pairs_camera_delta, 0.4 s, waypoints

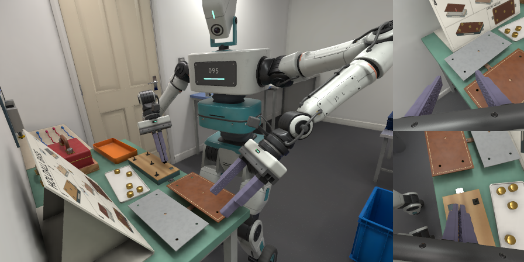R -130 111 862, 28 96 -8, -92 25 -30, 3. L 61 173 540, -68 73 10, -21 -33 92, 76. Base. Camera 1281, -7 -94 -34

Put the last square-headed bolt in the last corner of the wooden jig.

R: position x=+26 y=+18 z=-2 rotation rx=+0.9 ry=-4.0 rz=-2.4 grip=-3 | L: position x=+0 y=+0 z=+0 rotation rx=+0.0 ry=+0.0 rz=+0.1 | base forward=+0 left=+0 turn_left=+0.0
